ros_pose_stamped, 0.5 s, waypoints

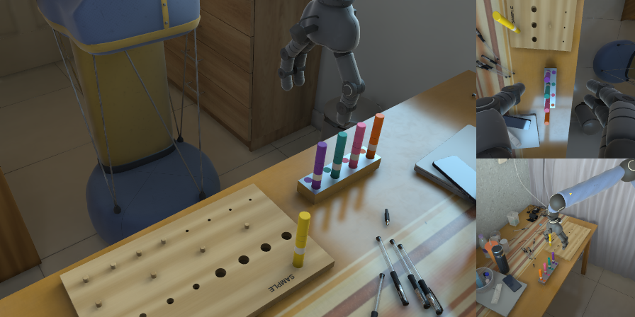R 848 45 247, -5 -1 -100, -100 -4 5, 113, tips 0 -69 177, 15 67 179, -15 67 179. Base. Camera 1369 -461 686, -65 42 -64, 54 84 0
pose: {position: {x: 0.8478, y: 0.0450, z: 0.2472}, orientation: {x: 0.721, y: -0.693, z: -0.015, w: 0.019}}
gripper: {position: 0.1134}
thumb: {thumb_x: 0.0000, thumb_y: -0.0688, thumb_z: 0.1767}
index: {index_x: 0.0152, index_y: 0.0670, index_z: 0.1787}
middle: {middle_x: -0.0152, middle_y: 0.0673, middle_z: 0.1787}
base: {forward: 0.0000, left: 0.0000, turn_left: 0.000}

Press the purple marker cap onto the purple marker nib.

pose: {position: {x: 0.8268, y: 0.0365, z: 0.2793}, orientation: {x: 0.721, y: -0.693, z: -0.016, w: 0.021}}
gripper: {position: 0.1523}
thumb: {thumb_x: 0.0000, thumb_y: -0.0925, thumb_z: 0.1764}
index: {index_x: 0.0152, index_y: 0.0903, index_z: 0.1779}
middle: {middle_x: -0.0152, middle_y: 0.0906, middle_z: 0.1779}
